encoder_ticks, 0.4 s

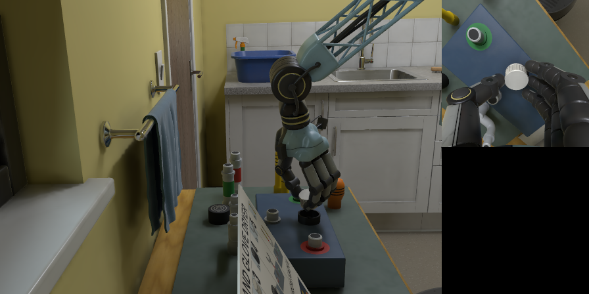R joints -40 51 -46 99 -146 -59 45, 683 70 154, -21 -10 -97, -43 90 0, 39, tips 0 -30 176, 30 25 178, 0 32 179, -30 25 178. Torso joints 523. Camera 1135 986 577, -25 -92 -29, -96 27 -3
1594,2628,1528,3179,387,1374,2562,39,0,-30,176,30,25,178,0,32,179,-30,25,178,523

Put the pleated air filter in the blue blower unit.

1594,2644,1535,3169,393,1372,2568,24,0,-29,176,30,26,178,0,26,177,-30,26,178,523
